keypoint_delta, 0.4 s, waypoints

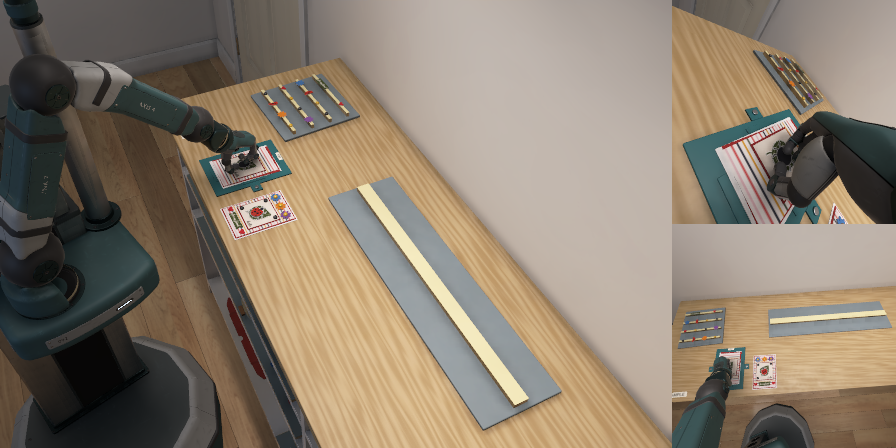R -224 1058 1178, 0 100 0, 68 0 73, 6, tips 18 31 106, 18 62 106, 6 44 74. Base. Camera 1063, 0 73 68, 100 0 0

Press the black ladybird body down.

R497502499499500494505500502t500497500i498506504m500501500 B500500500
